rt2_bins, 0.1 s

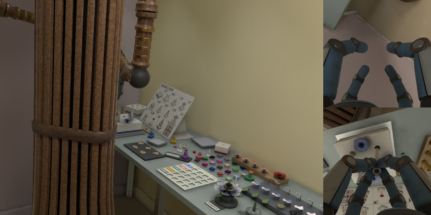R 435 5 197, 0 0 -100, 97 -23 0, 9, tips 0 -15 178, 15 0 178, 0 13 178, -14 0 178. L 457 424 321, 0 0 -100, -77 -64 0, 60, tips 0 40 179, 40 0 179, 0 -40 178, -39 0 179. Base. Camera -1518 -606 709, 96 15 -25, 18 -98 10

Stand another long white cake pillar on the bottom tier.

0 128 128 126 128 128 128 255 128 128 128 128 128 128 128 128 128 128 128 128 128 128 128 128 128 128 176 128 128 128 128 128 128 128 128 128 128 128 128 128 128 128
